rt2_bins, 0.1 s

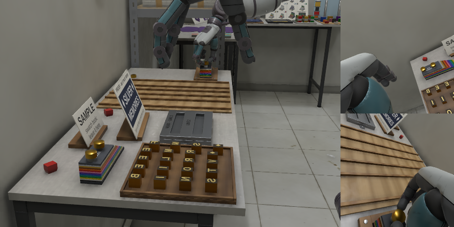R 639 -476 66, 2 0 -100, 64 77 1, 11, tips 24 34 133, 26 78 135, 8 54 92. L 581 468 291, 0 0 -100, -98 -20 0, 119, tips 22 14 152, 30 -130 154, 6 -130 154. Base. Camera 545 1114 415, 14 -93 -34, -99 -15 0

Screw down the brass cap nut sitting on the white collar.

0 128 128 128 129 127 107 255 129 131 127 129 126 127 128 128 126 128 128 128 128 128 128 0 128 128 128 128 128 128 128 128 128 128 128 128
